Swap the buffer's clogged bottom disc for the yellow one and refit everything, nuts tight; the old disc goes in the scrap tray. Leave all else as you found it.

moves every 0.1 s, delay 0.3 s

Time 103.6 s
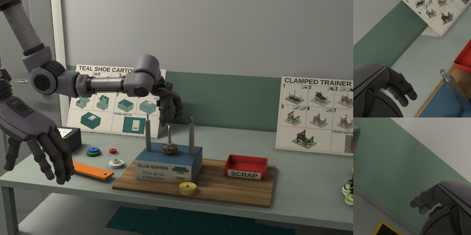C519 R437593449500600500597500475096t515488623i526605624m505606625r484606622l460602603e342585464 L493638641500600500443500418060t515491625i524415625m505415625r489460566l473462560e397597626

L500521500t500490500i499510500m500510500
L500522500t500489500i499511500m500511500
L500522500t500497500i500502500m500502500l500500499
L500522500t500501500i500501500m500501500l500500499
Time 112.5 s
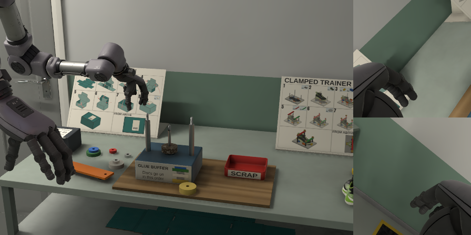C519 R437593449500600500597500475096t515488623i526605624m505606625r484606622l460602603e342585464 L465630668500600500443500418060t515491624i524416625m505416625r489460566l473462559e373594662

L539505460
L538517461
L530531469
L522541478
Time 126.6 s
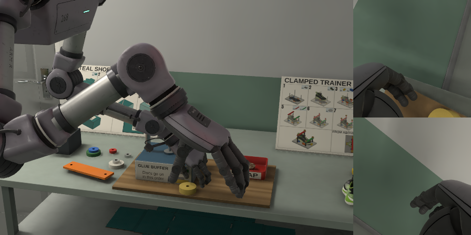C519 R511593436500600500597500476096t515488623i526605624m505606625r484606622l460602603e417585451 L511676604526593526429500570060t515491624i524416625m505415626r489460566l473462559e410597614

L497501501
hold
hold
hold
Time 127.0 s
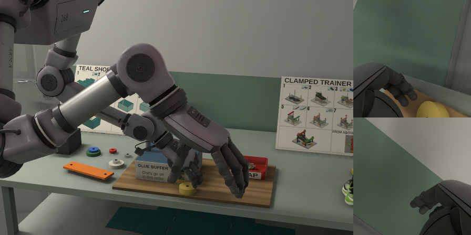C519 R511593436500600500597500476096t515488623i526605624m505606625r484606622l460602603e417585451 L507677605530590530429500570060t515491624i524416625m505415626r489460566l473462559e406595612

hold
L499504500
L499510501
L499515501
L500515500
L500510499
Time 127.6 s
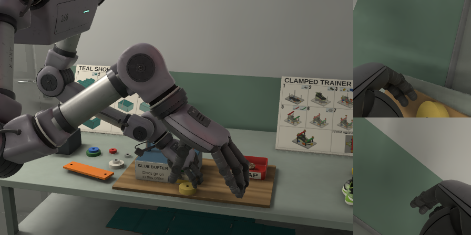C519 R511593436500600500597500476096t515488623i526605624m505606625r484606622l460602603e417585451 L507678605530590530429500570060t515491624i524416625m505415626r489460566l473462559e407596613

L500504500
hold
hold
Lt500496500i500504500m500504500
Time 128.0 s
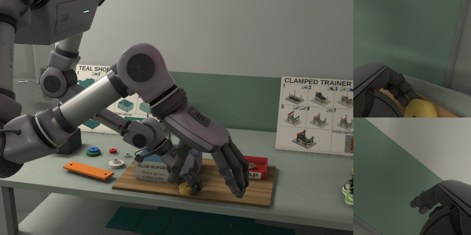C519 R511593436500600500597500476096t515488623i526605624m505606625r484606622l460602603e417585451 L507683605530590530429500570060t515491624i524416625m505415626r489460566l473462559e408596613

Lt500495500i500505500m500505500
Lt500495500m500505500
Lt500496500i500505500m500505500
Lt500501500i500501500m500506500
hold
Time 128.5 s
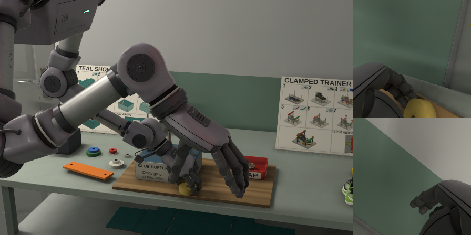C519 R511593436500600500597500476096t515488623i526605624m505606625r484606622l460602603e417585451 L507683605530590530429500570052t515487624i524420625m505419626r489460566l473462559e408596613

Lt500499500m500501500
Lt500493500i500503500m500501499r500500499
Lt500488499i500505500m500503499r500500497l500500498
Lt501487498i500506499m500505498
L504500499r500500497l500500497
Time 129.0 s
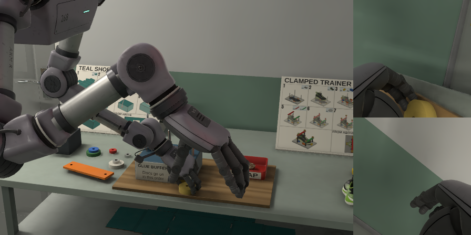C519 R511593436500600500597500476096t515488623i526605624m505606625r484606622l460602603e417585451 L507683605530590530429500570049t515487625i523421625m505423626r489460566l473462559e408596613

L510500497t501488498i499507499m500507498r500500497
L516500496t501488499m500507499l500500498
L517500495r500500497l500500498
L516500495m500506499r500499497l500500498
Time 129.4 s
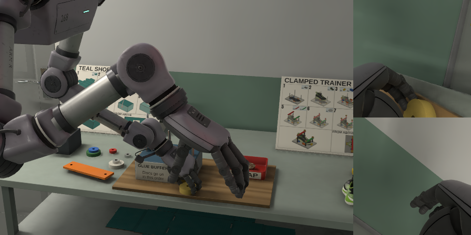C519 R511593436500600500597500476096t515488623i526605624m505606625r484606622l460602603e417585451 L508683605530590530429500570047t515485624i523422625m505423625r489460562l473462556e410597612

L516500495
L517500496r500499497l500499498
L517500496
L517500495
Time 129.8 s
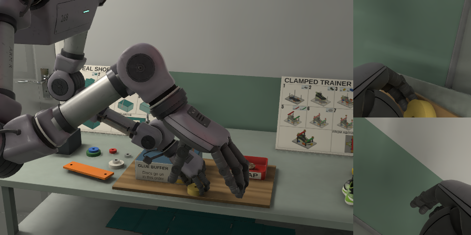C519 R511593436500600500597500476096t515488623i526605624m505606625r484606622l460602603e417585451 L515683603530590530429500570047t515485624i523423625m505424625r488459559l473462554e416599611

L516500495r500499499l500499498
L517500495
L517500496
L517500496
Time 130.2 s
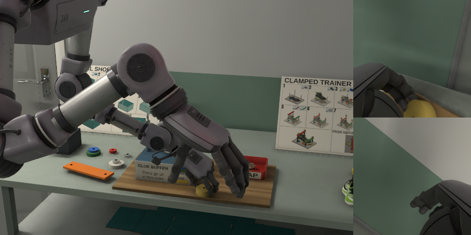C519 R511593436500600500597500476096t515488623i526605624m505606625r484606622l460602603e417585451 L522683601530590530429500570047t515486624i523423625m505424625r488458556l472461552e422600610

L517500496
L516500495
L517500495
L516500495
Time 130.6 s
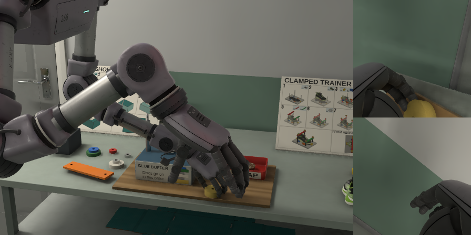C519 R511593436500600500597500476096t515488623i526605624m505606625r484606622l460602603e417585451 L529683600530590530429500570047t515486624i523423625m505424625r488458556l472460551e428602608

L517500495
L513500496
L507500498
hold
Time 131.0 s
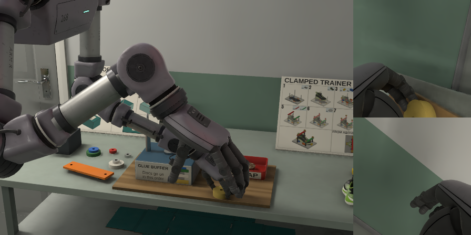C519 R511593436500600500597500476096t515488623i526605624m505606625r484606622l460602603e417585451 L536683597530590530429500570047t515486624i523423625m505424625r488458556l472460551e434602607

hold
hold
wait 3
L499500500
hold
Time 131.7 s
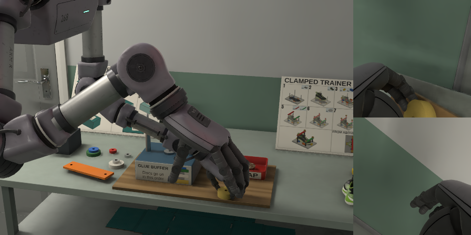C519 R511593436500600500597500476096t515488623i526605624m505606625r484606622l460602603e417585451 L537683597530590530429500570047t515485624i523423625m505424625r488458556l472460551e436602607

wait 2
Lt501490499i500504500m500504499
Lt500497500i500501500m500501500
Lt500501500i500499500m500499500
hold
Lt500501500i500499500m500499500
Li500499500m500499500
Lt500503500i500497500m500497500
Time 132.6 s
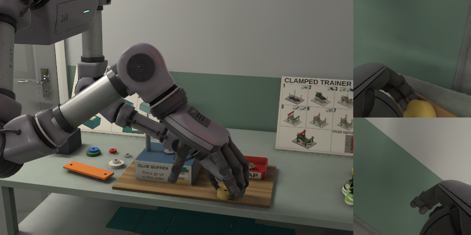C519 R511593436500600500597500476096t515488623i526605624m505606625r484606622l460602603e417585451 L537683597530590530429500570049t515487625i523422625m505423626r488458556l472460551e436602607

Lt500505500i501493500m500493500r500501503l500501502
Lr500501505l500501504
Lt500501500r500501505l500501504
L501500501499500501500i500497500r500501506l500501505
L501500501496500505500r500501505l500501504
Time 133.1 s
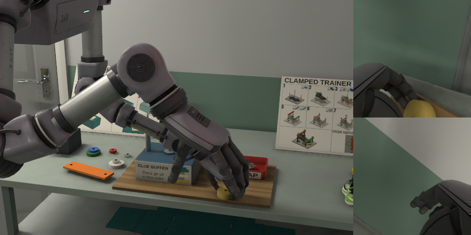C519 R511593436500600500597500476096t515488623i526605624m505606625r484606622l460602603e417585451 L537683597530590530429500570061t515492625i524416625m505416625r488459560l473461554e436602607

L502500502492500509500r500501504l500501504
L502500502490500510500i500499500
L502499502489500511500i500501500r500500501
L502499502489500511500i500502500
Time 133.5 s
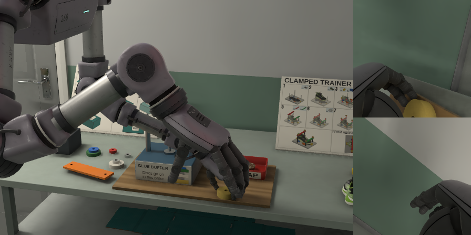C519 R511593436500600500597500476096t515488623i526605624m505606625r484606622l460602603e417585451 L537683597522595523429500570061t515491625i524414625m505416625r489460565l473462559e438603609

L503499502489500511500
L502500502489500511500
L502500502490500510500
L501500501493500507500
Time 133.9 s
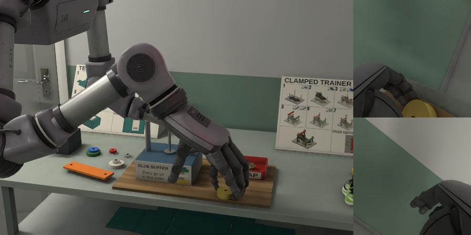C519 R511593436500600500597500476096t515488623i526605624m505606625r484606622l460602603e417585451 L538683598509599510429500570060t515491625i524415625m505416625r489460566l473462559e444602615

L501499501
hold
L500500500
Lt500499500i500502500m500502500
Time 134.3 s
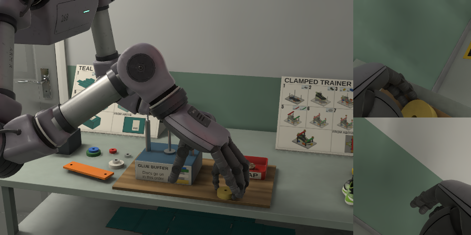C519 R512593436500600500597500476096t515488623i526605624m505606625r484606622l460602603e417585451 L538683598500600500429500570060t515491625i524415625m505416625r489460566l473462559e449602620

Lt500496500i500505500m500505500
Lm500505500
Lt500496500i500505500m500505500
Lt500496500i500505500m500505500
Lt500496500i500505500m500505500
Lt500501500i500501500m500505500
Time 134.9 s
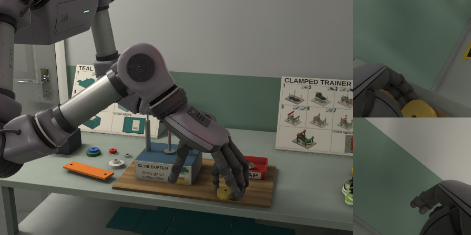C519 R511593436500600500597500476096t515488623i526605624m505606625r484606622l460602603e417585451 L538683598500600500429500570052t515488625i523420625m505421626r489460566l473462559e449602620

Lt501496500i500501500m500501500
Lt501490499i500503500m500503499r500500498l500500498
Lt501483498i500507499m500505498r500500497
L500499500t501485498m500506498l500500497
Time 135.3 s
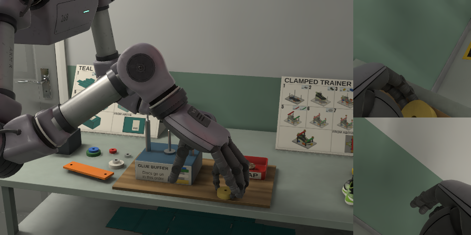C519 R511593436500600500597500476096t515488623i526605624m505606625r484606622l460602603e417585451 L538683598500600500429500570049t515488625i523423625m505424626r489460566l473462559e449602620

L500491500500499500500t501485498i499509499m500509498r500500497
L500482501500496500500t501485498r500500497l500500498
L501475501500490500500l500500498
L502473502500484500500r500500497l500500498
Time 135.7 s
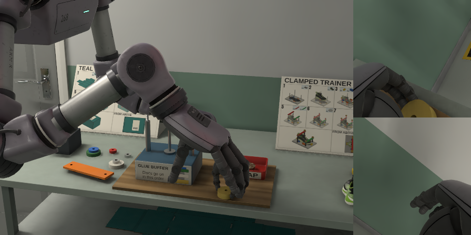C519 R511593436500600500597500476096t515488623i526605624m505606625r484606622l460602603e417585451 L538682598500600500428500570046t515485624i523423625m505424625r489460563l473462557e448602620

L503472503500480500500
L504473505500480500500r500499497l500499498
L506473506500480500500
L507474507500480500500
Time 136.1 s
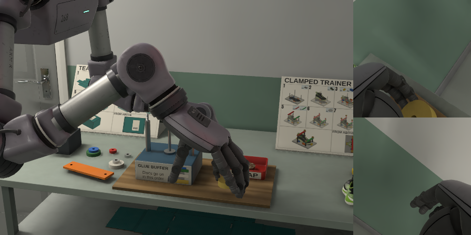C519 R511593436500600500597500476096t515488623i526605624m505606625r484606622l460602603e417585451 L538671599500600500416500554046t515485625i523424626m505425625r489460559l473462554e442602619

L508474508500479500500r500499498l500499498
L508476509500480500500
L510475511500480500500
L510476512501480500500
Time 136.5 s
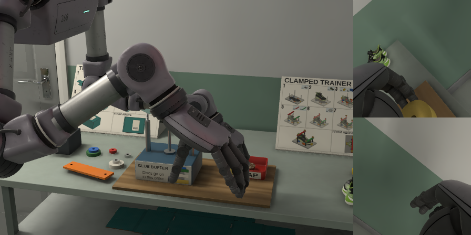C519 R511593436500600500597500476096t515488623i526605624m505606625r484606622l460602603e417585451 L541660602500600500404500528046t515485625i523424626m505425625r488459557l473461553e438602616

L511477512501479500500
L511478512500480500500
L513478513500480500500
L512479514500480500500
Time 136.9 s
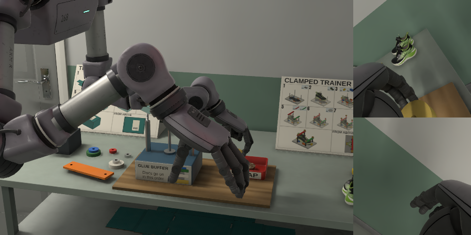C519 R511593436500600500597500476096t515488623i526605624m505606625r484606622l460602603e417585451 L545650606500600500400500499046t515485625i523424626m505425625r488458556l472461551e440603614

L513479514501480500500
L513480514501480500500
L514481514500480500500
L514481515500480500500
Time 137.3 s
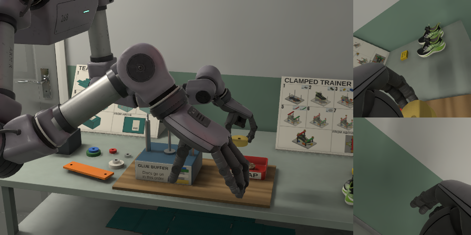C519 R511593436500600500597500476096t515488623i526605624m505606625r484606622l460602603e417585451 L550641612500600500404500471046t515485625i523424626m505425625r488458556l472461551e446602613

L514481516501480500500
L514481516501480500500
L514483516500480501500
L515483517500480500500
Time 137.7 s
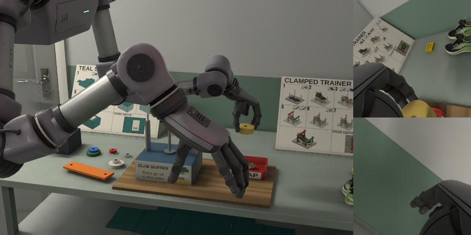C519 R511593436500600500597500476096t515488623i526605624m505606625r484606622l460602603e417585451 L556634618500600500417500444046t515485625i523424626m505425625r488458556l472461551e455601612

L515483517500481500500
L513485515500483500500
L509490509501489500500
hold
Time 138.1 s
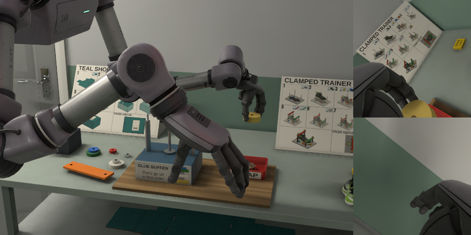C519 R511593436500600500597500476096t515488623i526605624m505606625r484606622l460602603e417585451 L562626626500600499438500421046t515485625i523424626m505425625r488458556l472461551e466599613

hold
hold
B499500500
B493500500
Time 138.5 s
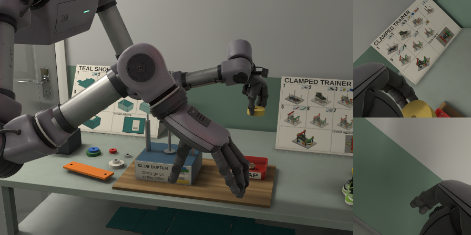C519 R511593436500600500597500476096t515488623i526605624m505606625r484606622l460602603e417585451 L564624628500600500444501417046t515485625i523424626m505425625r488458556l472461551e470597613

B483499500
B470498500
B459497500
B448497500
B440496500
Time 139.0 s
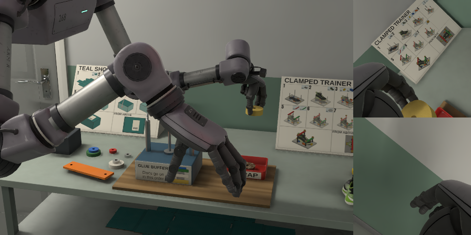C519 R506593437500600500597500476096t515488623i526605624m505606625r484606622l460602603e411585452 L558624629500600500443501418046t515485625i523424626m505425625r488458556l472461551e464597614

B436496500
L500500500 B433496500
B431496499
B434496499
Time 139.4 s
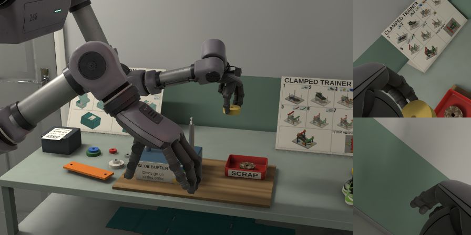C519 R486593441500600500597500476096t515488623i526605624m505606625r484606622l460602603e388585456 L538624632500600500443501418046t515485625i523424626m505425625r488458556l472461551e441597618

B439496500
B445496500
B453497500
B464498500
